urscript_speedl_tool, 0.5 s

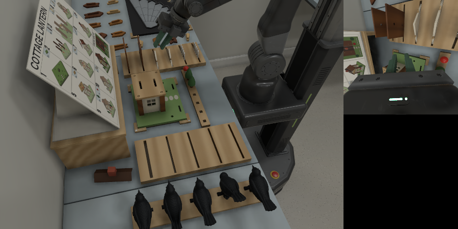R -57 611 847, -54 84 -5, 80 53 29, 20. Base. Camera 763, -1 77 63, 100 2 0

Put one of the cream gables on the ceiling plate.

speedl(in_tool([0.124, 0.029, 0.063, -0.85, -0.12, 0.11]), a=5)
rq_move(209)
set_base([0.000, 0.000, 0.000])
